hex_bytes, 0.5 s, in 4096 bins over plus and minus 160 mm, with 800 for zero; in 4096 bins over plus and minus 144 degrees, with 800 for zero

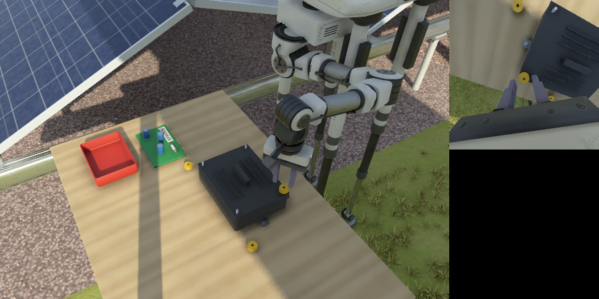R 153 789 686, 0 100 -1, -90 0 43, 32. Base. Camera 914, 0 70 71, 100 0 0

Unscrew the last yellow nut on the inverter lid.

7B17F48637FC803870B4F800800800
